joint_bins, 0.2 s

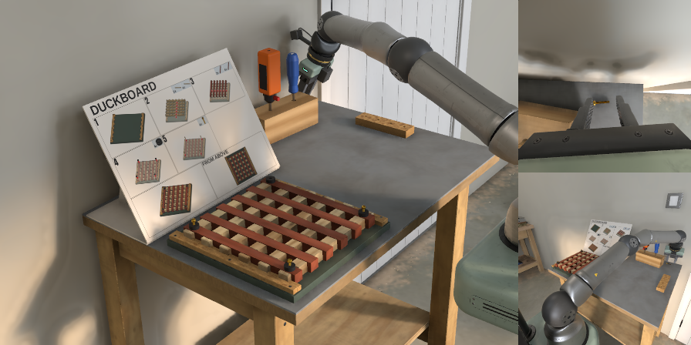R joints 7 67 -38 39 52 64 -42, 804 -214 36, 39 8 -92, 13 -99 -4, 39. Torso joints 413. Base. Camera -463 1446 897, 58 -67 -46, -77 -64 -4

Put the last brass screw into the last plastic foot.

128 129 128 128 128 127 128 90 128 128 128 128
